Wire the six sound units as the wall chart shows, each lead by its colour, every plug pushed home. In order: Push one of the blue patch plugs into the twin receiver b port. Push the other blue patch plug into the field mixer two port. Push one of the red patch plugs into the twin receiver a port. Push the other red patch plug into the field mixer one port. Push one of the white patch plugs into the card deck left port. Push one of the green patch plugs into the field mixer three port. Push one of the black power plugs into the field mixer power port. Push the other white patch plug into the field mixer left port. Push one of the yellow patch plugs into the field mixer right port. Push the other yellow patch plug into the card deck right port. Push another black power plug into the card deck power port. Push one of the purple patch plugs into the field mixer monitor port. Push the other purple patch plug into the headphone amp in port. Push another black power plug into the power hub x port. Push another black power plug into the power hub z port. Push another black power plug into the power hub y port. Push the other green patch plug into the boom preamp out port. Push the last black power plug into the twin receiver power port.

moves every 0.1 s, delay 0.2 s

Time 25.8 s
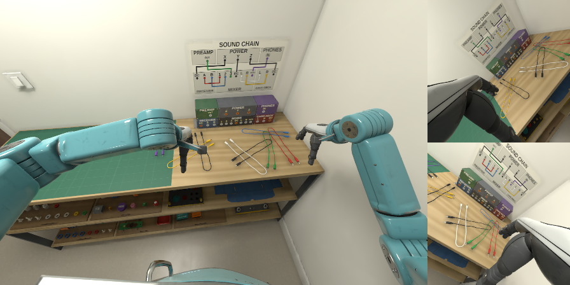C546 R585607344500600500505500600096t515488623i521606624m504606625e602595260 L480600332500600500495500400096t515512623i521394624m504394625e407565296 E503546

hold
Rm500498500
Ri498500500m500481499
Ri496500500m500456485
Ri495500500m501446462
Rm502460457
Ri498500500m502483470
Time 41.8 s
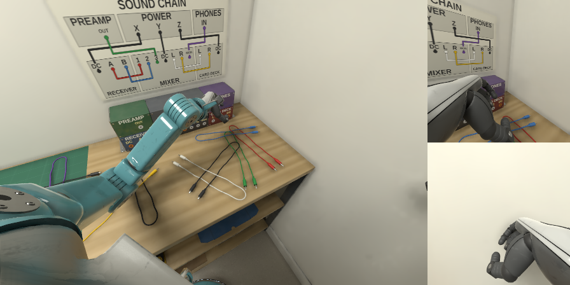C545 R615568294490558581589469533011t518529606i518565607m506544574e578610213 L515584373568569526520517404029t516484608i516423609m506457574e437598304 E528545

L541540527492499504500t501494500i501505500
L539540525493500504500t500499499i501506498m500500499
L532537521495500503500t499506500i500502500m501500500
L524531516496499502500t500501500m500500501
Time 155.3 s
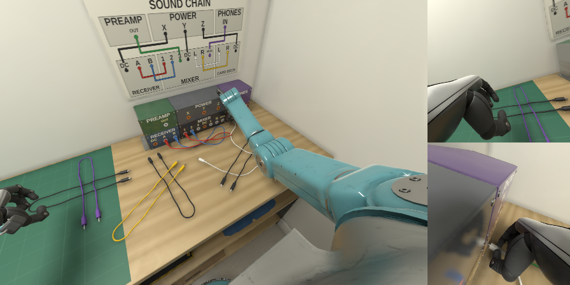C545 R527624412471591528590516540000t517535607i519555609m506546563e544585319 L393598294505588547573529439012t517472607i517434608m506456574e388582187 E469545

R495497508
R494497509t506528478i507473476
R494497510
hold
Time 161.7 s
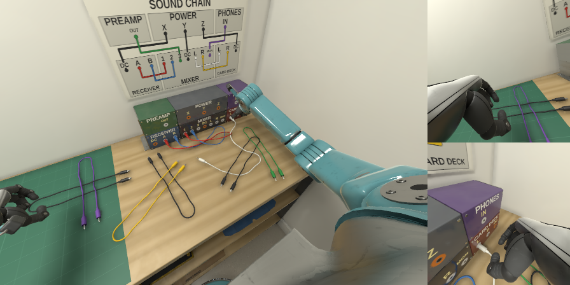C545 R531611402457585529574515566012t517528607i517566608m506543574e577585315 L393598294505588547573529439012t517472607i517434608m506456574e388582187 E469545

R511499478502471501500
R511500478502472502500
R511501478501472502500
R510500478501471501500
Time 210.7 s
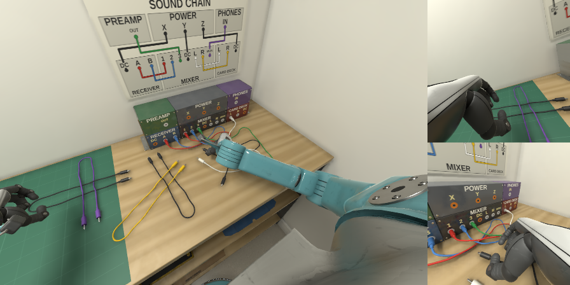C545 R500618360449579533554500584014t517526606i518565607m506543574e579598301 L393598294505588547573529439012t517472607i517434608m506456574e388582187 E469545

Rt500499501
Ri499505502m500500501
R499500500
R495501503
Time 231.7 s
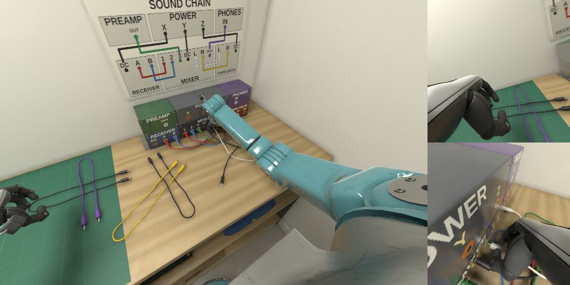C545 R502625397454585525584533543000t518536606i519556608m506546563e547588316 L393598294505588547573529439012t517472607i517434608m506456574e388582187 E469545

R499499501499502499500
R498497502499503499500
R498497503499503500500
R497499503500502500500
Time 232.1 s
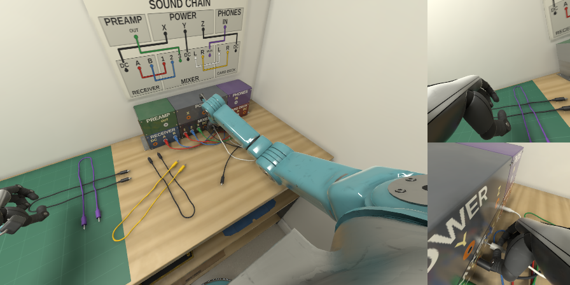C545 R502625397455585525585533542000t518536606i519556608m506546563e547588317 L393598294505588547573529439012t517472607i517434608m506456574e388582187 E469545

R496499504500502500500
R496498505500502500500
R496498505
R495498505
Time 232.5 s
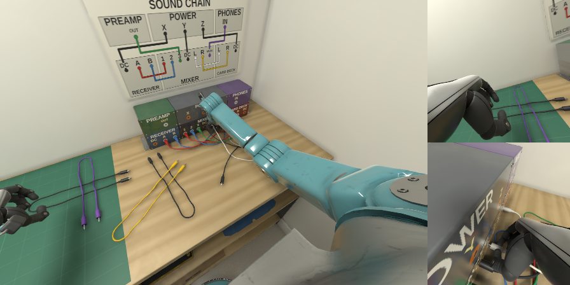C545 R501625398456586526586533538000t517536606i519556608m506546563e544587317 L393598294505588547573529439012t517472607i517434608m506456574e388582187 E469545

R494499506500500500500
R494499507
R493498507
R493499507
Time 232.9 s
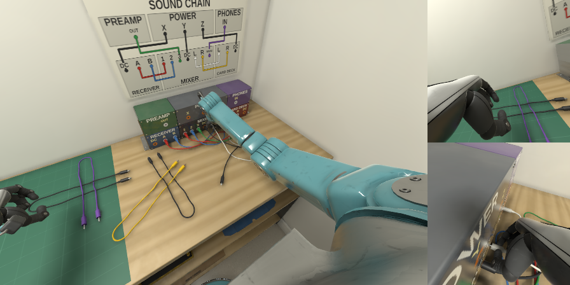C545 R500625399457586526587533537000t516537606i519556608m506546563e542585318 L393598294505588547573529439012t517472607i517434608m506456574e388582187 E469545

R493499507
hold
R496499503
R498499501
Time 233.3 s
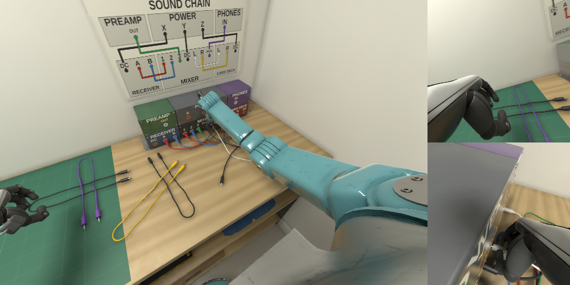C545 R500625400457586526587532536000t513537605i519556608m506546563e541584319 L393598294505588547573529439012t517472607i517434608m506456574e388582188 E469545

R498499500
hold
hold
R498499500504502502500
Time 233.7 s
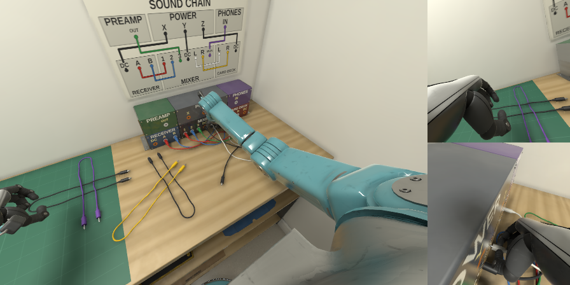C545 R501624399457586527587533537000t514537606i519556608m506546563e542585318 L393598294505588547573529439012t517472607i517434608m506456574e388582187 E469545

R499499498508504503500e510510494
R499499498507503502500
hold
R498499501
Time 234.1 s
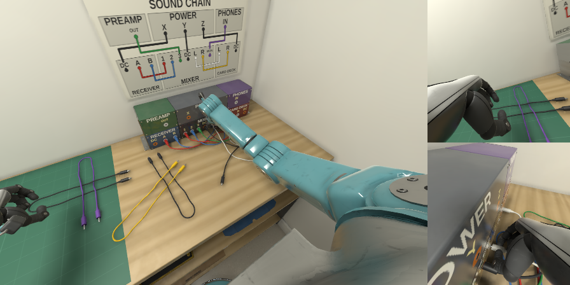C545 R501624399456584533588532536000t514537606i519556608m506546563e544587317 L393598294505588547573529439012t517472607i517434608m506456574e388582187 E469545

R497499502
R496498503500499501500
R495498504501498501500
R495498505
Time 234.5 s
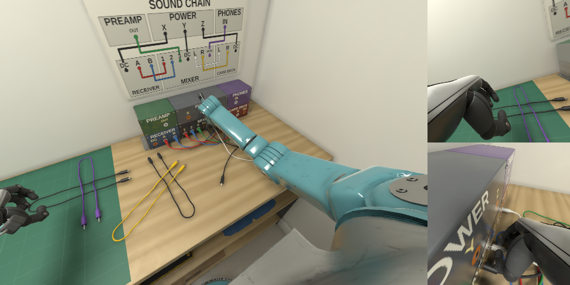C545 R500624399456583535588532536000t514537606i519556608m506546563e544588317 L393598294505588547573529439012t517472607i517434608m506456574e388582187 E469545

R494498506
R493498507
R492498507
R492498508
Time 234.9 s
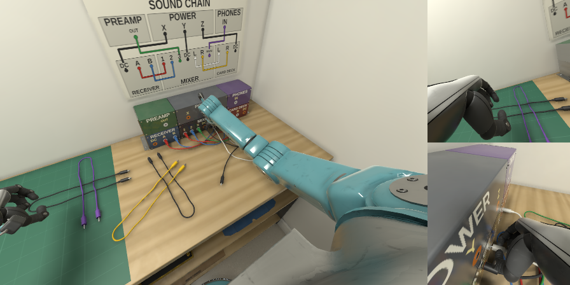C545 R500624400455583534587532536000t513537606i519557608m506546563e544587317 L393598294505588547573529439012t517472607i517434608m506456574e388582187 E469545

R491498509
hold
hold
R495499504
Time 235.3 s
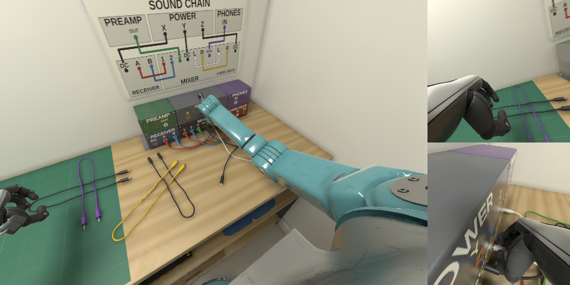C545 R500624400455583535588532536000t511538605i519557608m506546563e543587318 L393598294505588547573529439012t517472607i517434608m506456574e388582188 E469545

R498499500
R498499499
R498499500
R498499500500499500500
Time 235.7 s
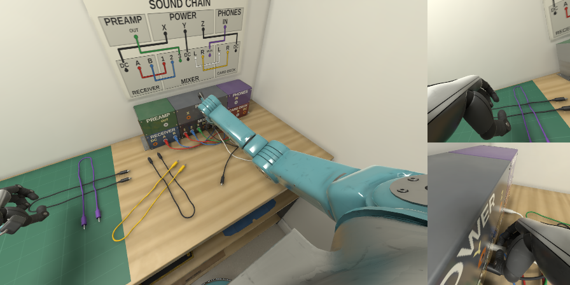C545 R500624400455582535587532537000t512538605i519557608m506546563e544587317 L393598294505588547573529439012t517472607i517434608m506456574e388582187 E469545

hold
Rt507521486i505478484
R499500500t502508496i501491496
R499500500500500500500t500499500i500500501
R499498500t500499500i500501500
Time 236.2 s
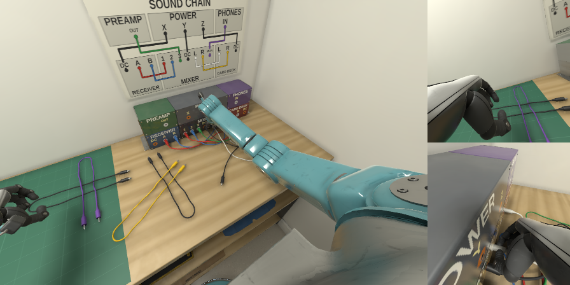C545 R500624400455582535587532537000t513537605i519557608m506546563e544587317 L393598294505588547573529439012t517472607i517434608m506456574e388582187 E469545

R499494500t501501499i501499499
R500487500t501500499i501499499
R500480500t500496500i500502499
R499475499t502491502i499508498m500499505
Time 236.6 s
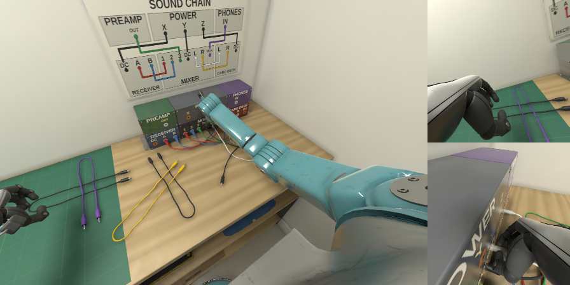C545 R500622400455582535587532537002t512536605i518559610m506546563e544587317 L393598294505588547573529439012t517472607i517434608m506456574e388582187 E469545

R501475499t503493502i499508499m500498507
R504483495500499499500t504496500i499504499m500498507
R508492489500498498500t503499500m500500506
R509495485499494496500m500500504
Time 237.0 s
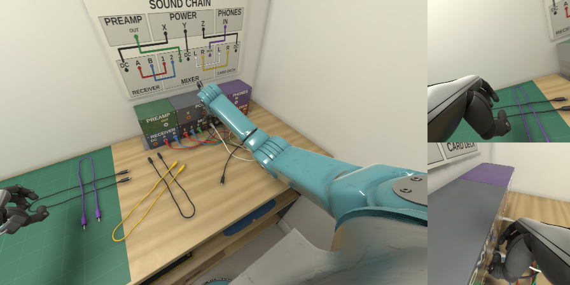C545 R500613400455582535587532537011t514529607i518566608m506544567e544584319 L393598294505588547573529439012t517472607i517434608m506456574e388582187 E469545

R510493484499488493500m500500503e520503499
R511491482499483490500e525501500
R512490481500480488500
R511490482501479487500
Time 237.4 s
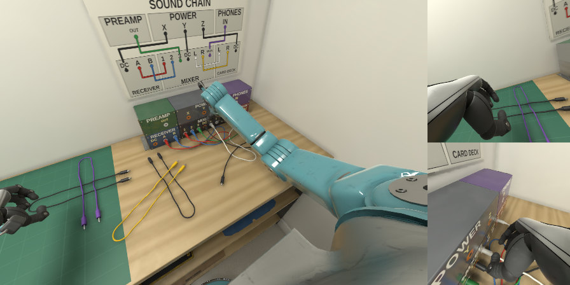C545 R504609393458586529584525548012t517528607i517566607m506543573e550587318 L393598294505588547573529439012t517472607i517434608m506456574e388582187 E469545

R511490483501478487500
R510489484502478487500
R509489485504478487500
R509490485505478488500
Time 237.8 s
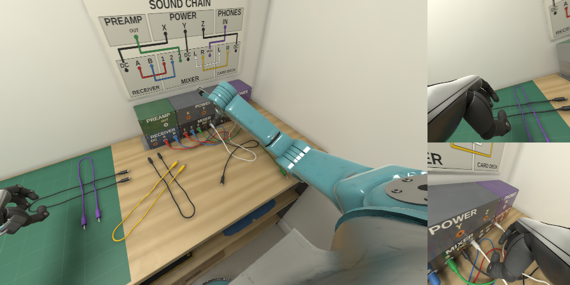C545 R509605385468593518568509573012t517528607i517566607m506543574e561586318 L393598294505588547573529439012t517472607i517434608m506456574e388582187 E469545

R509490486506478488500
R509490487507478489500e531490498
R508490487508478490500e533488497
R508490487509478490500
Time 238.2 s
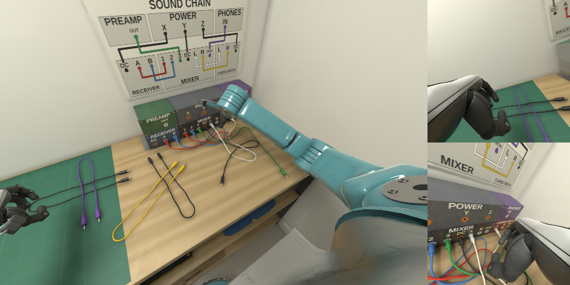C545 R513600379480596518540492591012t517528607i517566607m506543574e573584317 L393598294505588547573529439012t517472607i517434608m506456574e388582187 E469545

R508490487510478491500
R508491488510478492500
R507492489510479493500
R506494490509482495500
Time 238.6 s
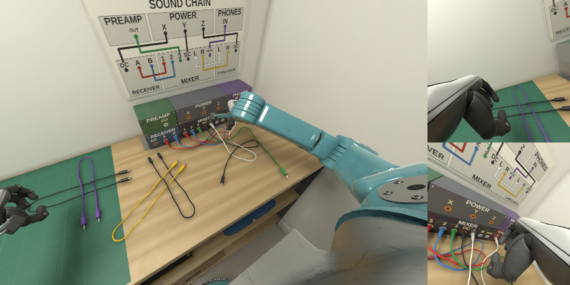C545 R517596373487596526506474596012t517528607i517566607m506543574e587579314 L393598294505588547573529439012t517472607i517434608m506456574e388582187 E469545

R505495492508485497500
R504497494505490499500
R502499495503495499500
R501501497501498500500
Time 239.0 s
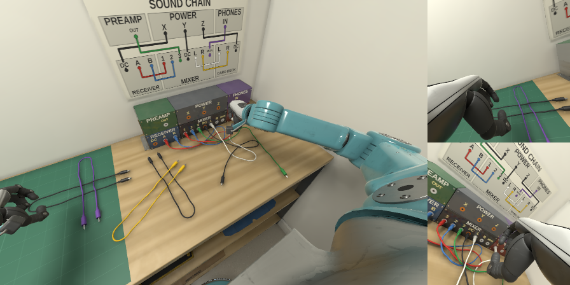C545 R520593370486593535480462590012t517528607i517566607m506543574e600571310 L393598294505588547573529439012t517472607i517434608m506456574e388582187 E469545

hold
R501501500
hold
hold
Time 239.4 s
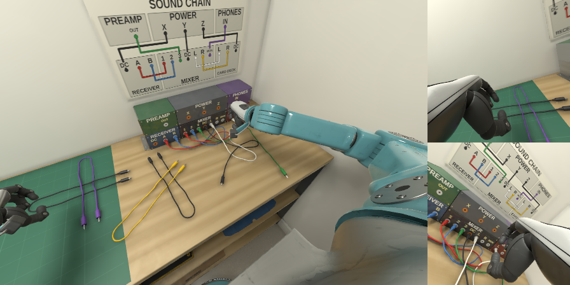C545 R520594368485592536477461589012t517528607i517566607m506543574e603569308 L393598294505588547573529439012t517472607i517434608m506456574e388582187 E469545

hold
B500503501
B501511503
B502523507
B503536511
B504546514
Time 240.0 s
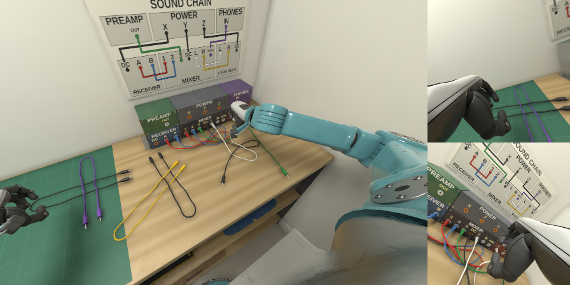C545 R520594368485592536477461589012t517528607i517566607m506543574e603569308 L393598293504588547573529439012t517472607i517434608m506456574e388582187 E469545

B504554515
B504559517
B505561518
B505561519
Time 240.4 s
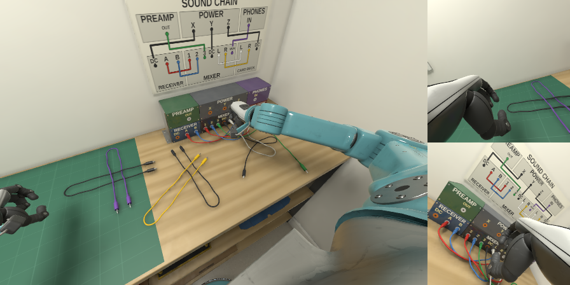C545 R520594368485592536477461589012t517528607i517566607m506543574e600569307 L393598294504588547573529439012t517472607i517434608m506456574e385582185 E469545

B504560518
B504555516
B504547514
B503538511
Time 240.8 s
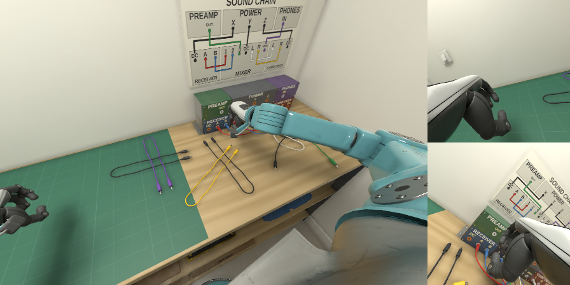C545 R520594368485592536477461589012t517528607i517566607m506543574e600569307 L393598294505588547573529439012t517472607i517434608m506456574e386582185 E469545

B502527508
B501516505
B501507502
B502509503
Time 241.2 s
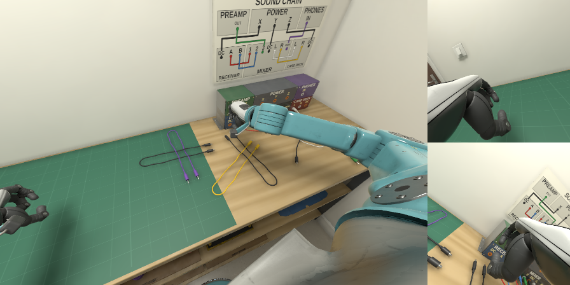C545 R521594369485592536477461589012t517528607i517566607m506543574e604569308 L393598294505588547573529439012t517472607i517434608m506456574e389582187 E469545

B505519506
B508532510
B510544513
B512552516
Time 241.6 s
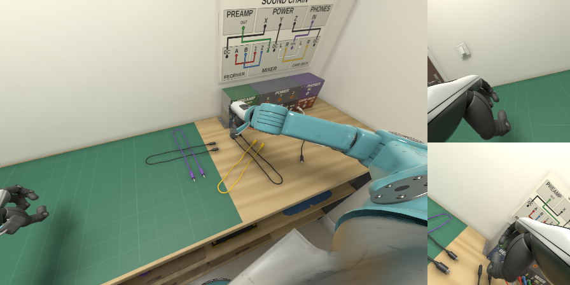C545 R520594368485592536477461589012t517528607i517566607m506543574e601569308 L393598293504588547573529439012t517472607i517434608m506456574e386582186 E469545

B513558517
B513561518
B513561519
B513559518
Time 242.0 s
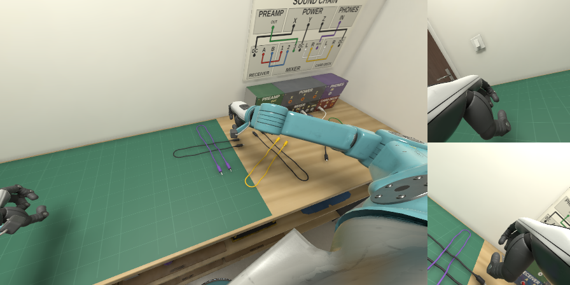C545 R520594368485592536477461589012t517528607i517566607m506543574e603569308 L393598294504588547573529439012t517472607i517434608m506456574e388582187 E469545

B513554517
B511547515
R501500500 B509539512
B507528508
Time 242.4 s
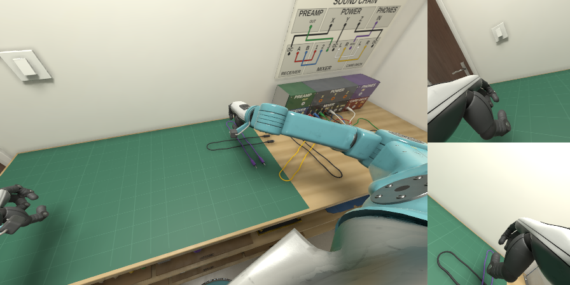C545 R520594368485592536477461589012t517528607i517566607m506543574e604569308 L393598294505588547573529439012t517472607i517434608m506456574e389582187 E469545

B504516505
hold
hold
hold
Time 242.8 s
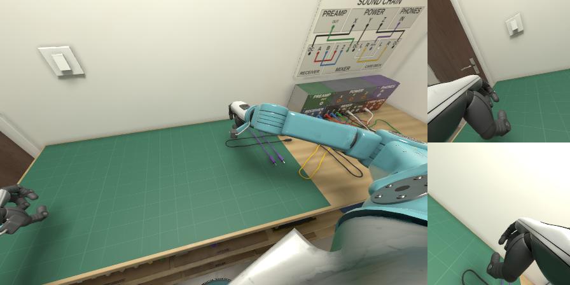C545 R521594368485592536477461589012t517528607i517566607m506543574e604569308 L393598294505588547573529439012t517472607i517434608m506456574e389582187 E469545

hold
hold
hold
hold
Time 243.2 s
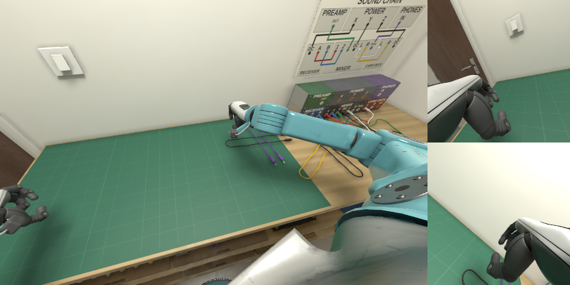C545 R520594368485592536477461589012t517528607i517566607m506543574e603569308 L393598294505588547573529439012t517472607i517434608m506456574e388582187 E469545

E496500
E476500
E445500
E414500
E394500
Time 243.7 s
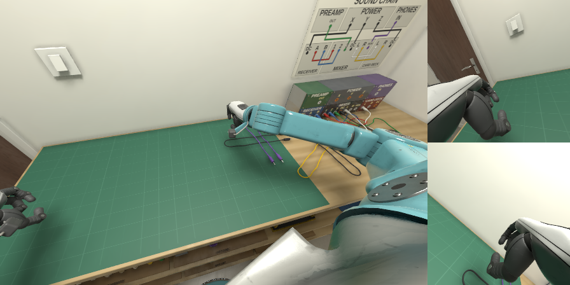C545 R516594369484592536475461589012t517528607i517566607m506543574e601569311 L391598291503588547575529441012t517472607i517434608m506456574e390582184 E467545

E392500
E409500
E441500
hold
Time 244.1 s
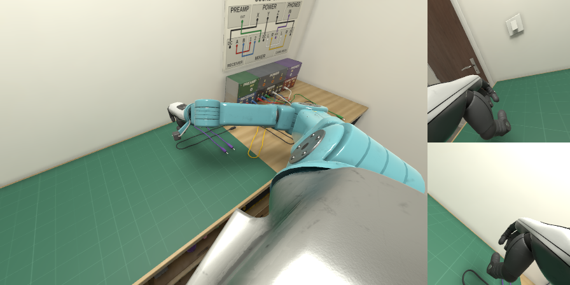C545 R467594365473592528446461575012t517528607i517566607m506543574e567569340 L377598249487588546591529470012t517472607i517434608m506456574e412582148 E447545

hold
hold
hold
hold
